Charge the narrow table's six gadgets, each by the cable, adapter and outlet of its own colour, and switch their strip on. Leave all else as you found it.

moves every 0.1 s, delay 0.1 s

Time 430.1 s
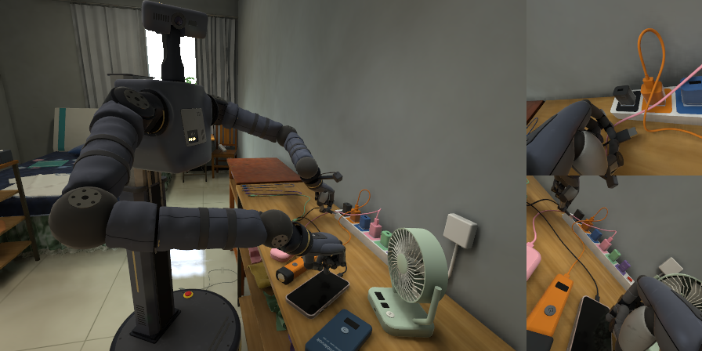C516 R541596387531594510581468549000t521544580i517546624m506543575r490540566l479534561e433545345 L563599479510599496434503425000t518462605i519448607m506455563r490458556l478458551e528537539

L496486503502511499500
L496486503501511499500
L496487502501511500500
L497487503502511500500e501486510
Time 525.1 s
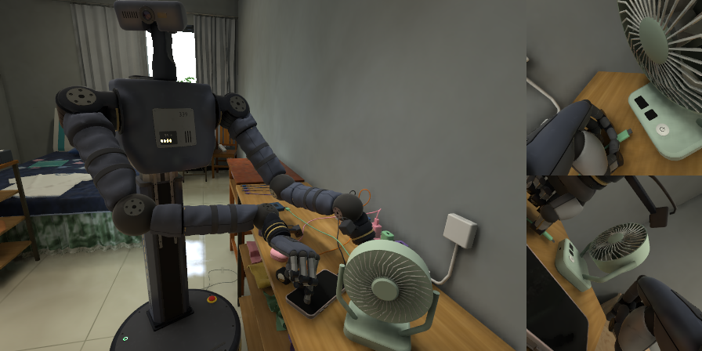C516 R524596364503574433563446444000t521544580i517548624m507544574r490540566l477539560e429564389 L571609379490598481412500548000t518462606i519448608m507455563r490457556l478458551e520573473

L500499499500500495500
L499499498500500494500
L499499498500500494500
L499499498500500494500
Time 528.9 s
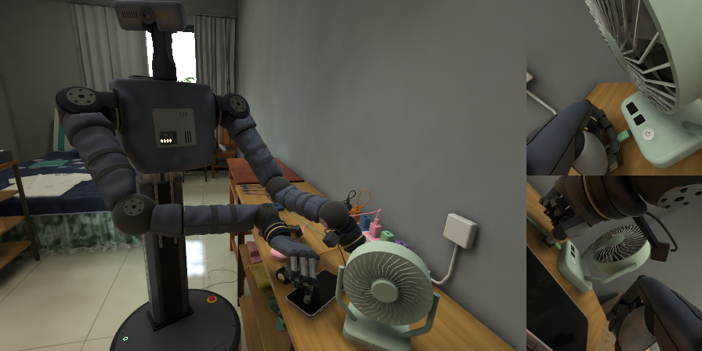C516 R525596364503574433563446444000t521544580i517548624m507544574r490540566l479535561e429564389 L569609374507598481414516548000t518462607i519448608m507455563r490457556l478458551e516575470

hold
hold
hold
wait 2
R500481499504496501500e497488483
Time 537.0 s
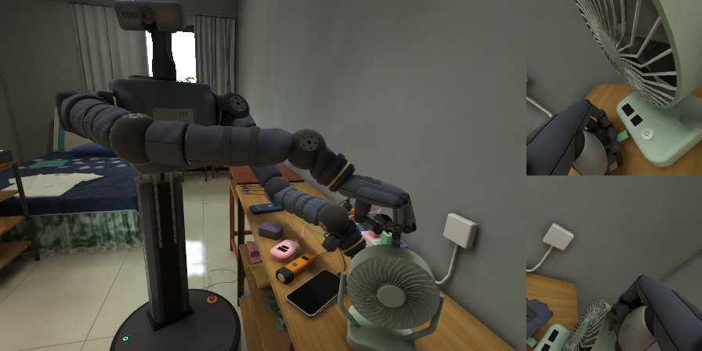C516 R558557354529594481589466469000t521544580i517550625m507544574r490540566l479535561e442518374 L569610371508598481414516548000t517462606i519448609m507455563r490457556l478458551e515574467

R501496499
R500494500 Lt502487492i502513491r499500499
R500495500 Lt502491495i502509494m500499499l501500499
Lt501493496i501507495
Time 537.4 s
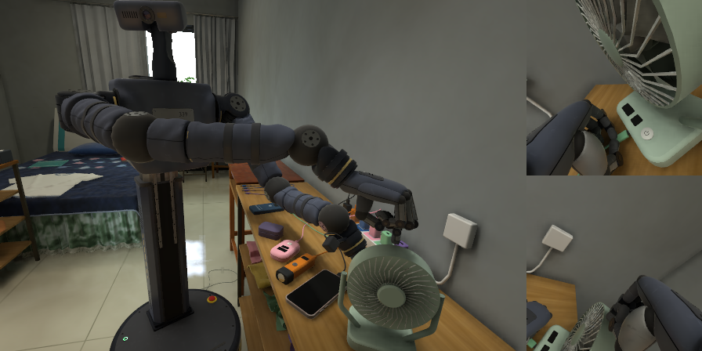C516 R558555354529594481589467469000t521544580i517548625m507544574r490540566l479535561e443517375 L569610371508598481414516548000t517462606i520448609m507455563r490457556l478458551e515574467

hold
hold
hold
hold
L499499501
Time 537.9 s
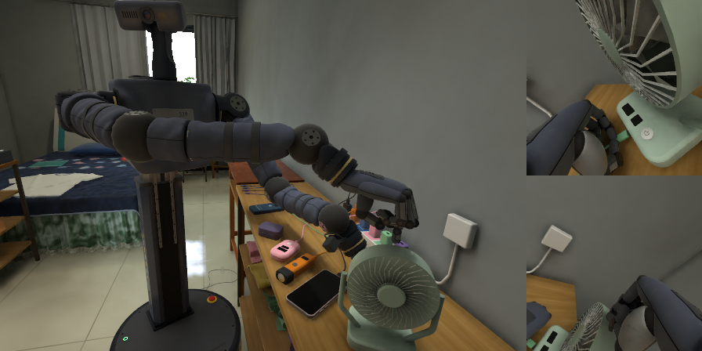C516 R559555354529594481589467469000t521544580i517548625m507544574r490540566l479535561e443517375 L569610371508598481414516548000t517462606i519448608m507454562r489457555l478458550e515574467

L498499501
hold
hold
R497499494500498500500
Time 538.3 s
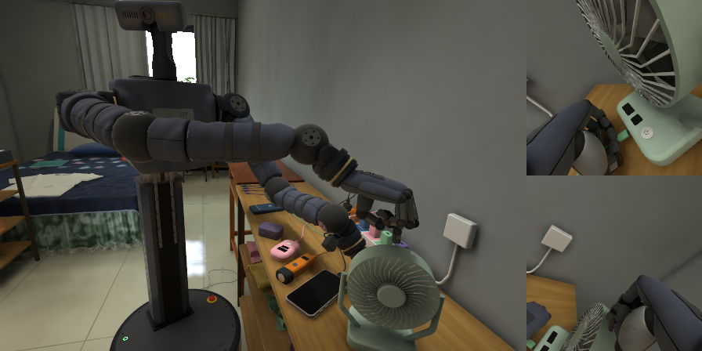C516 R559555354529594481589467469000t521544580i517548625m507544574r490540566l479535561e443517375 L568609371508598481414516548000t517462606i519448608m507454562r489457555l478458550e515574467

R495499487500496500500
R494500484500495500500
R495500487500495500500
R497503492 L500500500501499500500
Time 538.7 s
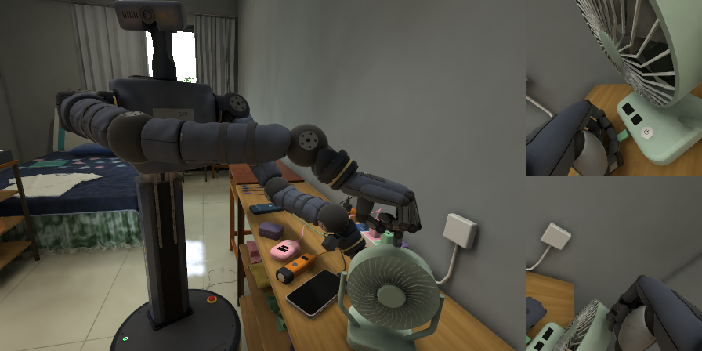C516 R557555350529594483590467473000t521544580i517548625m507544574r490540566l479535561e441518373 L568609371508598481414516548000t517462606i519448608m507454562r489457555l478458550e515574467

R499507497
R500509500 L499500500500498500500
R499508501 L499499500500497500500
R499510501 L498499500500496500500
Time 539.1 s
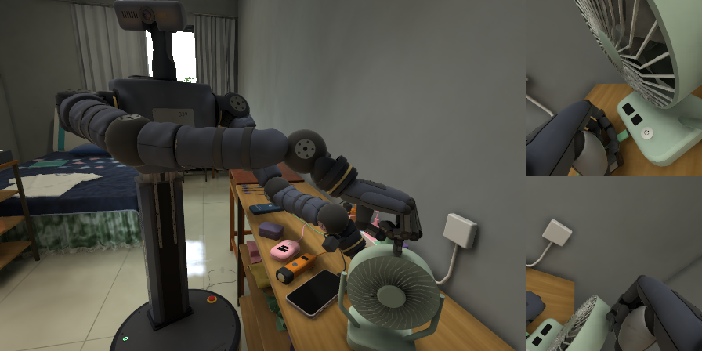C516 R556557347530594483591467475000t521544580i517548625m507544574r490540566l479535561e441519373 L568609371508598482413515546000t517462606i519448608m507454562r489457555l478458550e515574467

R499513500 L499499500500495500500
R500516500501500501500 L499500500500495500500t501492496i502508495
R500519500 L500501499500496500500t501491496
R500520500 Lt501491495
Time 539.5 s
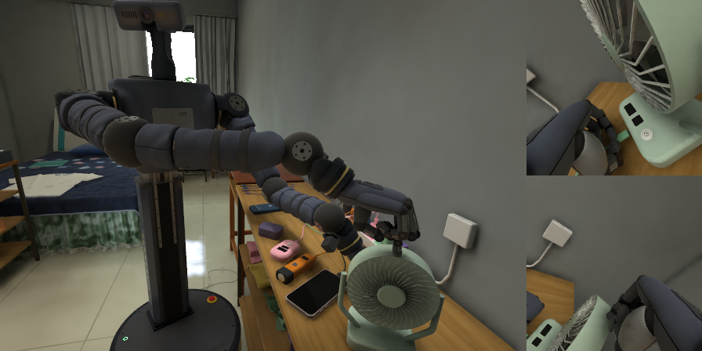C516 R556557348532593483590465476000t521544580i517550625m507544574r490540566l479535561e440520372 L567609372509598482410516540000t517462606i519448608m507454562r489457555l478458550e513575465

R501521499 Lt501490495i502510494
Lt501489494i502510493
R501521499 Li502511493
Lt501488493i502512492
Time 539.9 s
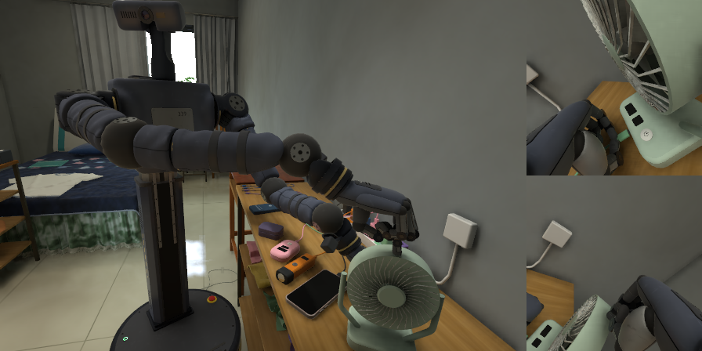C516 R556557348533593483590464476000t521544580i517551625m507544574r490540566l479535561e440520372 L567608372510598483409516538000t518461607i519448609m507454562r489457555l478458550e513575465

Lt502486491i503514490
Lt502485491i503515489
R502522499
R502523499 L502501498
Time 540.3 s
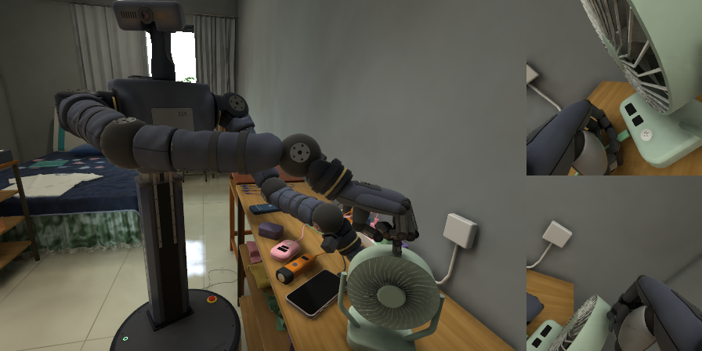C516 R556557348533593483590464476000t521544580i517551625m507544574r490540566l479535561e440521372 L567608372510598483409516538000t517461607i519448609m507454562r489457555l478458550e513575465

R501524499
hold
R502524500 L502502497e505498501
L501502495e507496501
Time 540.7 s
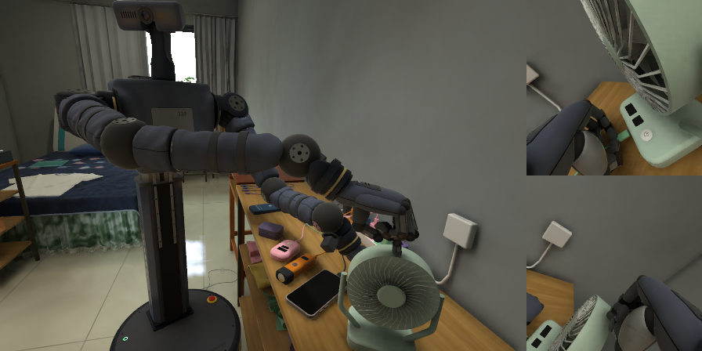C516 R556557348533593483590463476000t521544580i517551625m507544574r490540566l479535561e440521372 L567608372510598483409516538000t517461607i519448609m507454562r489457555l478458550e514574465

R502524501 L501502494e506496499
R502524502 L500503493e505496498
L499503491e503497497
R503524502 L499502491
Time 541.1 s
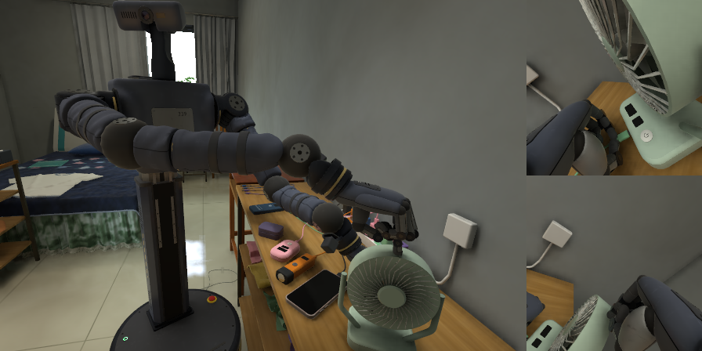C516 R556557348533593482590464476000t521544580i516553626m507544574r490540566l479535561e440521372 L567608371510598483409516538000t517461607i519448609m507454562r489457555l478458550e516573465

L498502491
R503523503 L498502491
R502523502 L498502491
hold
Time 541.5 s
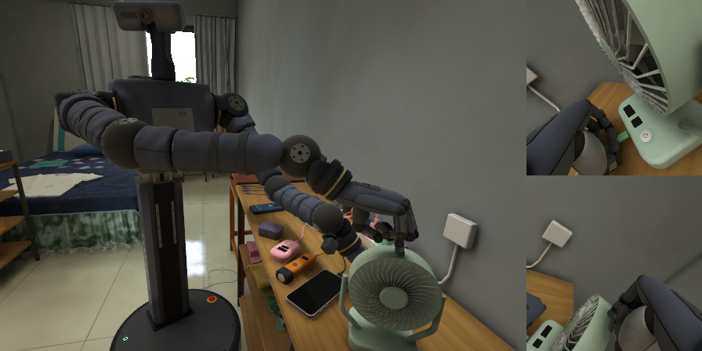C516 R556557348533593482590463476000t521544580i516555627m507544574r490540566l479535561e440521372 L567608370510598483409516538000t516461607i519448609m507454562r489457555l478458550e516573465

hold
R502524503
R502525503
R501526504 L498503492500499501500
R502526504 L497504493500497501500
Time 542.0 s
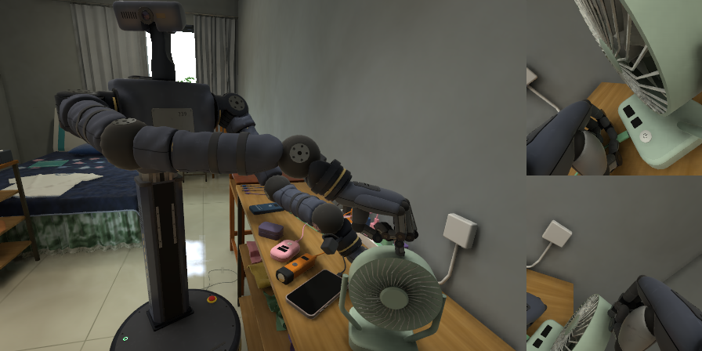C516 R556557348533593482590463476000t521544580i516556627m507544574r490540566l479535561e439521372 L567608370510598483409516538000t516461607i519447609m507454562r489457555l478458550e516573464

hold
L497504494500498501500e502498499
Le505496499
L498503493
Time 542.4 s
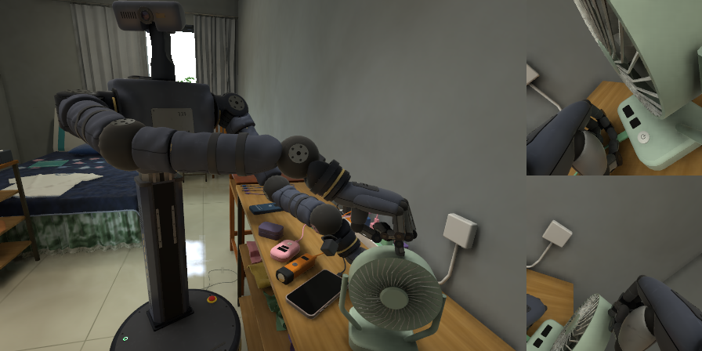C516 R555558348533592482590463476000t521544580i516557627m507544574r490540566l479535561e439521371 L566608370511598483407516534000t516461607i519447609m507454562r489457555l478458550e516572464

R503526504 L498503492
L498503491
hold
hold
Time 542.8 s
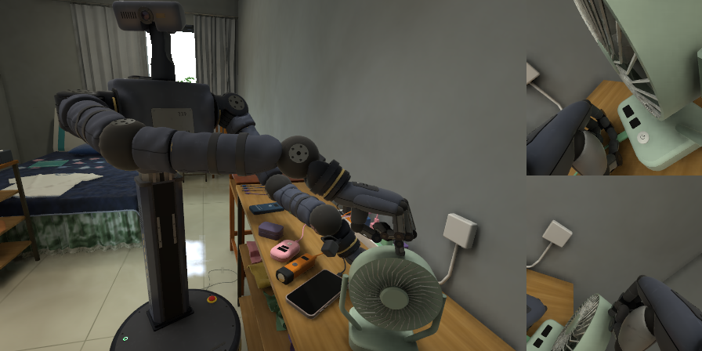C516 R555558348533592481590463476000t521544580i516557627m507544574r490540566l479535561e439521372 L566608370511598484407516533000t516461607i519448609m507454562r489457555l478458550e517572463

hold
R502524502 L499502495
R502523501 L499501498500500500500
R502522500 L500501500501500500500
R501522500 L501501502
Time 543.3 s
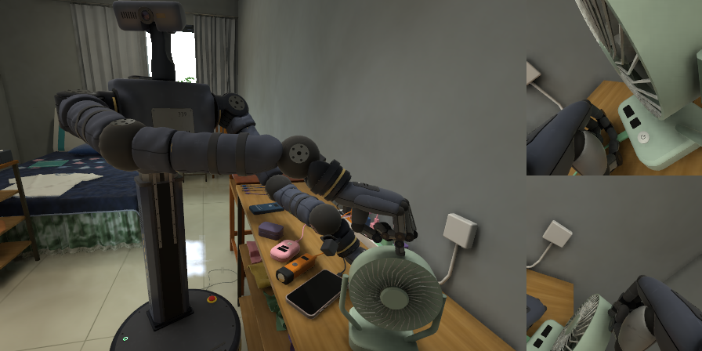C516 R556557348533593482590463476000t521544580i516556627m507544574r490540566l479535561e439521371 L566608370511598483407516533000t517461607i519447609m507454562r489457555l478458550e517572464

L502502503
L502502504
hold
hold
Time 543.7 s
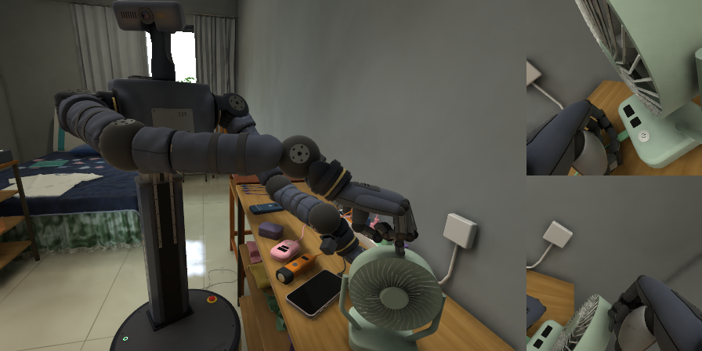C516 R556557348533593483590463476000t521544580i516556627m507544574r490540566l479535561e439521372 L565608371511598484407516534000t517461607i519447610m507454562r489457555l478458550e517572465

hold
R501518498 L502502501t502485490
R502514498 L501501501t501490493i502510491m500500502r500500502l500501501
R503510499 L500501500t500502498i500496496m500503504r500501504l501503503
R504506499 L500500500t499514499i498484498m500501508r501502508l501502507
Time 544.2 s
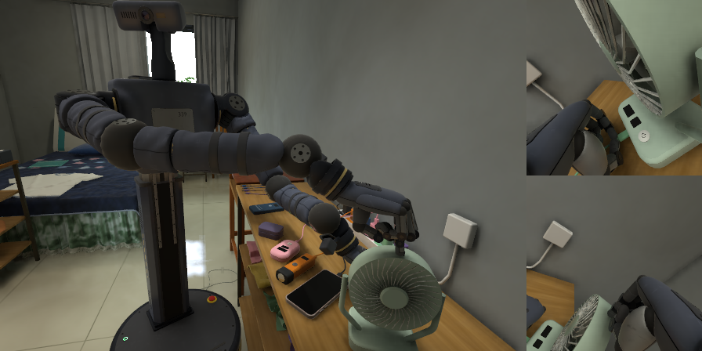C516 R556557348532593483590464476000t521544580i516554626m507544574r490540566l479535561e440521372 L565608371511598484407516533000t518461607i520447609m507455563r490457556l478458551e517572465

R503503500 Lt499515500i498482499r500502505l501502507
R503499500 Lt499515501i497484501m500500506
R502492501e503492502 Li499494500m500500505r500500502
R501485501e501489500 L500499500r500500502l500500502
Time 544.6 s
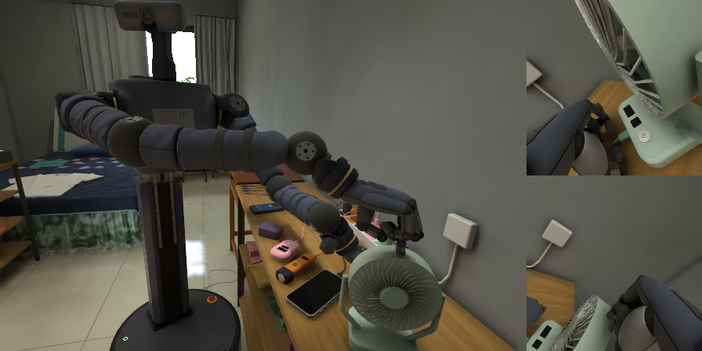C516 R557557347530594483591466475000t521544580i517550625m507544574r490540566l479535561e442520374 L565607371510598484407515534017t517475606i518430608m507456570r490459562l479461558e517573465

R499482500e500488498 L499490501t500501500r500500502
R499484499 L500479503r500500502e508497502
R500490499 L503472508e512496507
L505470514
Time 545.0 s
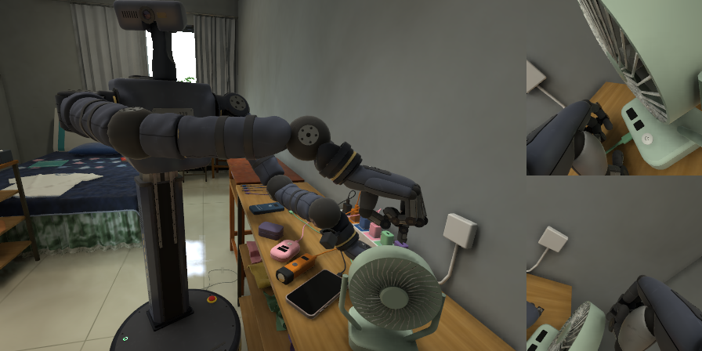C516 R557550347530594484591467475000t521544580i517548625m507544574r490540566l479535561e442515374 L566601372511598484407516534021t517478607i517428607m507456574r490459565l478461560e519571466

R501500502 L506472517
L504476514
L502487508
R499501499 L501496502
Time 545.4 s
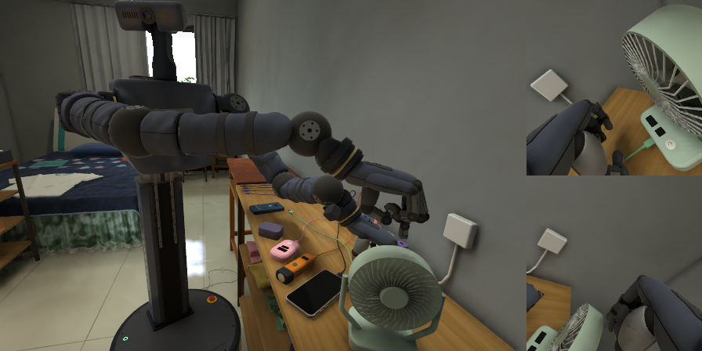C516 R558549348530594484591467475000t521544580i517548625m507544574r490540566l479535561e442515374 L567590378510598484407515534021t517478607i517428607m507456574r490459566l478461560e523570470

hold
L500500500
R497500501 L499499501500501500500t500496500i500504500
R483498502500498501500 L496495507501506499500t500495500i500505500
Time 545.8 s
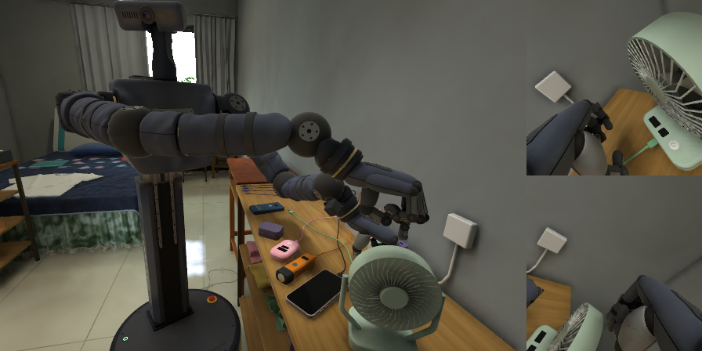C516 R558550347530594484591467475000t521544580i517548625m507544574r490540566l479535561e442515374 L568590378510598484407515534021t517478607i517428607m507456574r490459566l478461560e523570470

R466497502500496503500 L492490513502511499500
R451497502500494504500 L488486517503515499500i500505500
R445497504500493505500 L487483519503518499500t500498500i500505500
R443496504501493505500e447495470 L487483520503519498500
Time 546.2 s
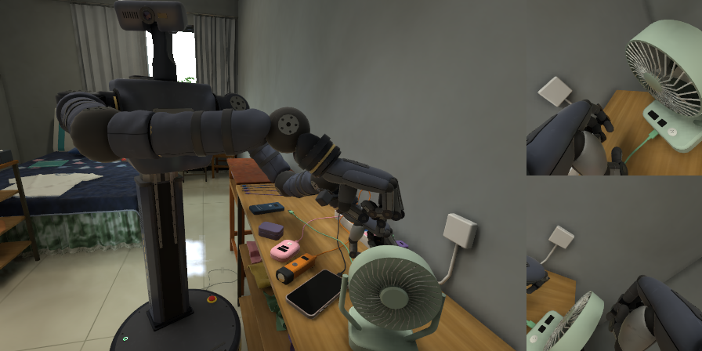C516 R545549348528595484593470480000t521544580i517548625m507544574r490540566l479535561e429515362 L565586382510598485413515547013t517473607i517434608m507456574r490459566l478461560e525570476

R444496505501493505500 L487483521503518499500t500497500i500502500
R444496505501493505500 L487483521504518499500i500501500e513490525
R443496504501492506500 L488483520504519499500t501497500e513487525
R443496504502492506500 L488483520503519499500t501497498i501506498m500500499l501500499e513487524
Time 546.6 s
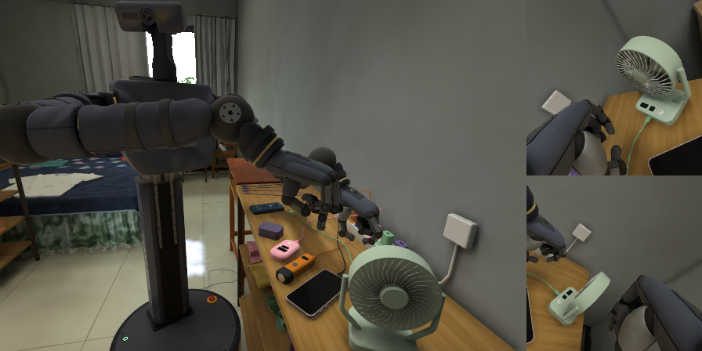C516 R518547350522597487597477491000t521544580i517548625m507544574r490540566l479535561e402513350 L558578392508599488432514572008t517470607i518437608m507456574r490459566l478461560e532567490

R443497504502492505500 L487484520503518500500t500499500i500501500m500500501l501500500
R444496504501493505500 L487483520503518500500t501496498i501505498m500500499r500500499l500500499
R444496504501493505500 L488483520503518500500t500500501i500497501m500500501r500500501l500500501
R443496504502492505500 L488483521503519500500l500500501
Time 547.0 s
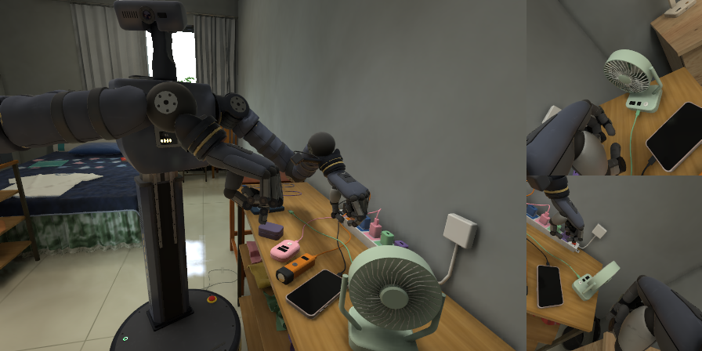C516 R497546351517598490598483500000t521544580i517548625m507544574r490540566l479535561e386512347 L553572400507599490451512587004t518468606i518440607m507456574r490459565l479461560e536563497

R443496504502492505500 L487483521502519500500i499497501l501500500
R444497504502493505500 L487482520502518500500
R444496504502493505500 L488483520503518500500t500501500l500500499
R444496504502492505500 L488483520503519500500
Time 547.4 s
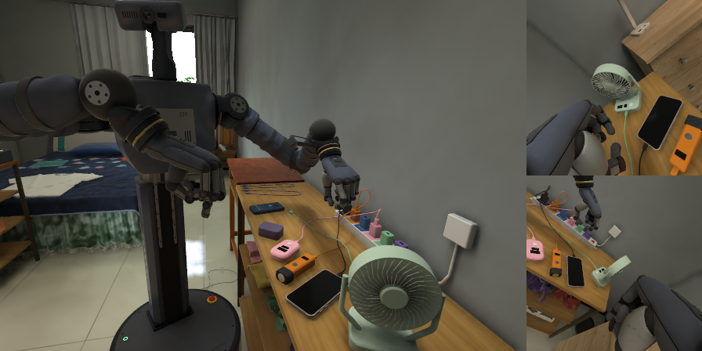C516 R470544353511599494599489511000t521544580i517548625m507544574r490540566l479535561e360512350 L547563410505600492480508598006t518468607i518438608m507456574r490459566l479461560e540555507

R444496504502492504500 L488483520503519500500
R444497504502492504500e455495519 L487483520502518501500
R443496504502492505500 L487483520502518501500
R444496504502492505500 L488484521503519501500
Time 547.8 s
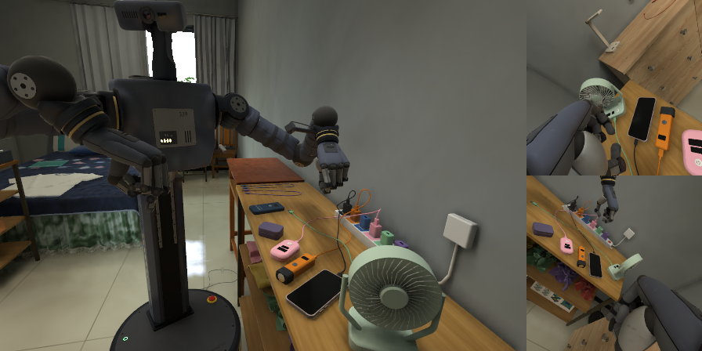C516 R446543355506600497597495522000t521544580i517548625m507544574r490540566l479535561e341511358 L541556418503600495508505600006t518468606i518438608m507456574r490459566l479461559e543549513

R446497504502493504500 L488483521503519501500
R453497503502494503500 L488483520502518501500
R463497503502495503500 L487483520502518501500
R479498502 L488483520502519501500
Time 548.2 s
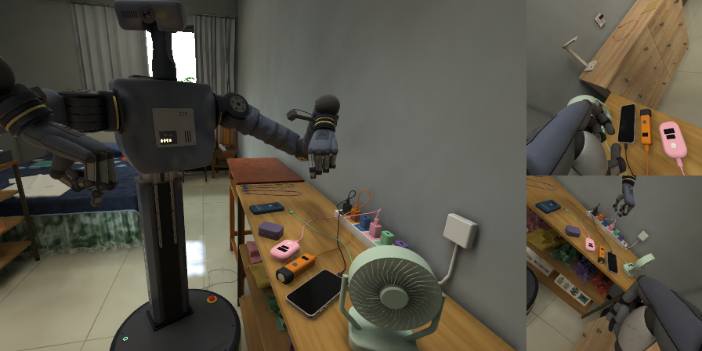C516 R425541356501600499595499531000t521544580i517548625m507544574r490540566l479535561e327510368 L536549427502600497535502594006t518468606i518438608m507456574r490459566l479461559e545545515

R493499500 L489484519502518501500
L491487516502515501500
L493490513502512501500
L496494507501507501500
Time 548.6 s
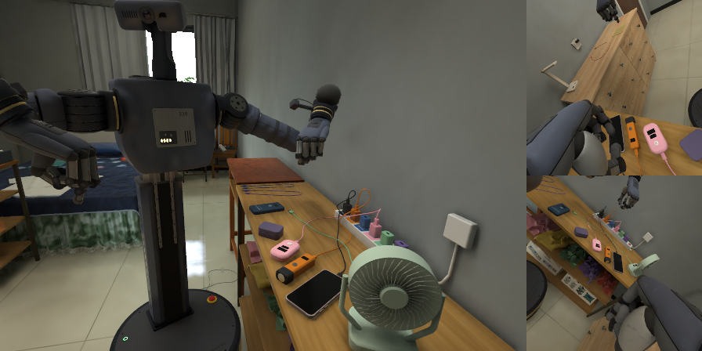C516 R421541356500600500595500533000t521544580i517548625m507544574r490540566l479535561e326510369 L531543434501600499555500583006t518468606i518438608m507456574r490459566l479461559e546542515

hold
hold
L500500500
hold
R500500500500499500500 B500500507
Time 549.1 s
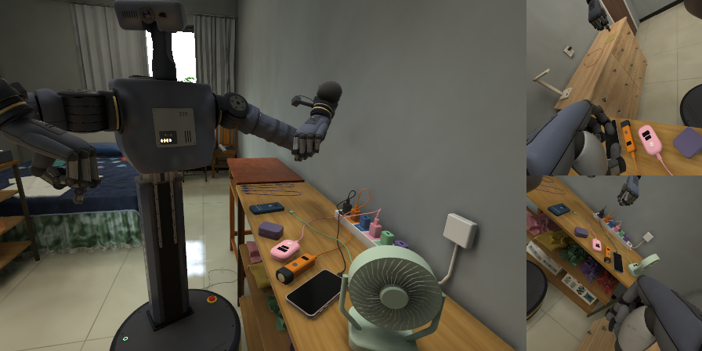C516 R421541356500600500595500532000t521544580i517548625m507544574r490540566l479535561e326510369 L530541436500600500560500580006t518468606i518438608m507456574r490459566l479461559e546542515

B500500518
B500500533
L501501501 B500500546
R502500501 L501501502 B500500557
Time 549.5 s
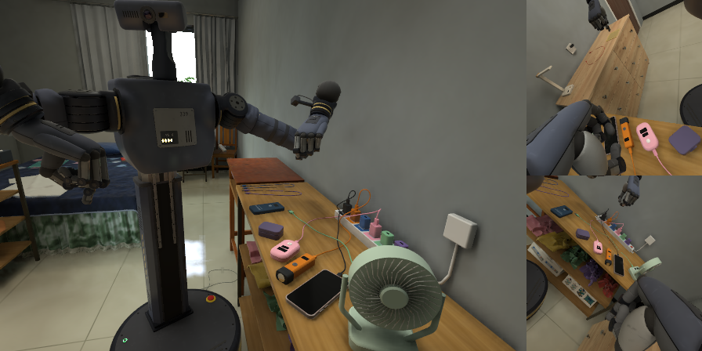C516 R429541357500600500592500539000t521544580i517548625m507544574r490540566l479535561e336510361 L533541444500600500555500584006t518468606i518438608m507456574r490459566l479461559e542542526

L501500502 B500500564
B500500570
B500500575
B500500577
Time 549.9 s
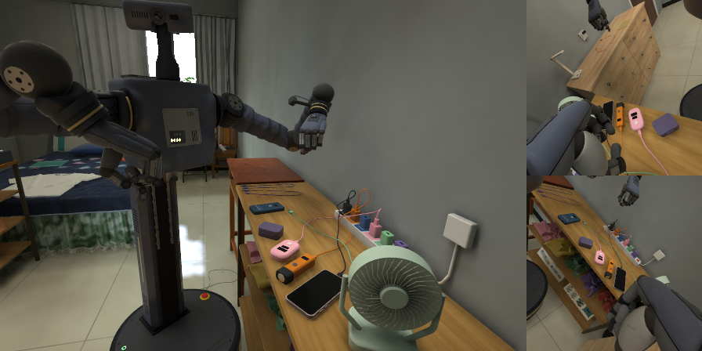C516 R450541361500600500584500554000t521544580i517548625m507544574r490540566l479535561e354510350 L537541464500600500540500592006t518468606i518438608m507456574r490459566l479461559e534542544

B500500575
B500500571
B500500566
B500500558
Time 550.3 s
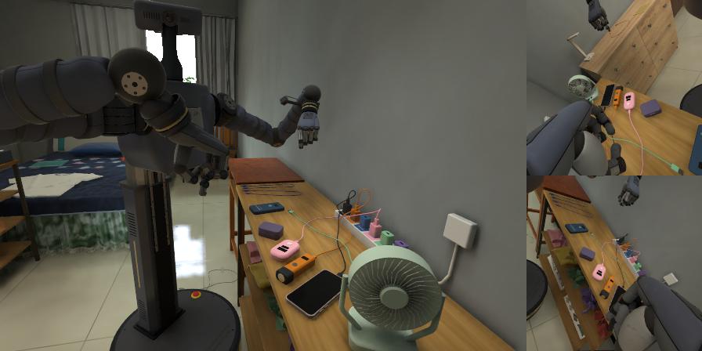C516 R475541371500600500570500572000t521544580i517548625m507544574r490540566l479535561e384510340 L537541491500600500519500598006t518468606i518438608m507456574r490459566l479461559e516542569

B500500547
B500500535
L500500499 B500500522
R499500499 B500500509
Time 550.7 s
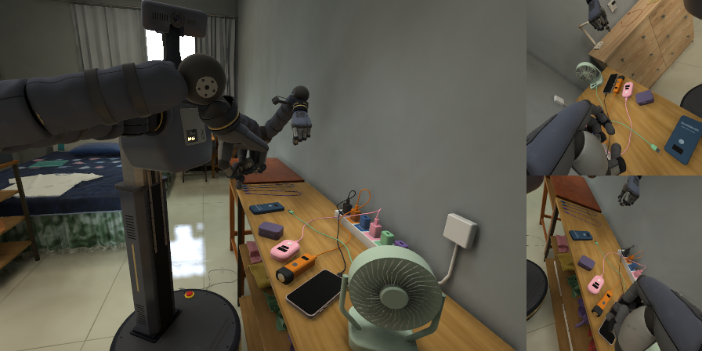C516 R490541382500600500558500582000t521544580i517548625m507544574r490540566l479535561e407510336 L533541510500600500503500600006t518468606i518438608m507456574r490459566l479461559e500542583

R498500499 L500500498
hold
hold
hold
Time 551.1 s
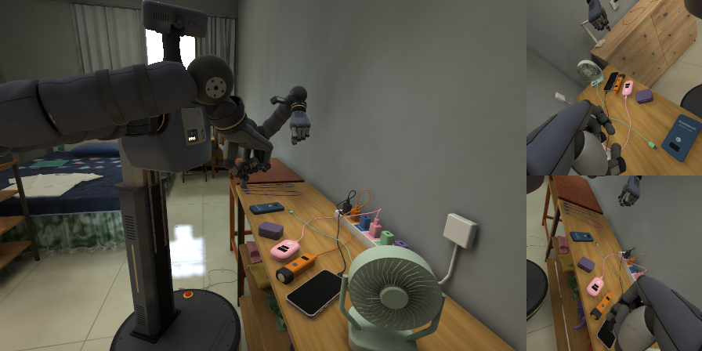C516 R491541382500600500557500582000t521544580i517548625m507544574r490540566l479535561e406510336 L533541510500600500502500600006t518468606i518438608m507456574r490459566l479461559e500542583

hold
L500511497500506500500
L500523494501513501500
L500531492501517501500
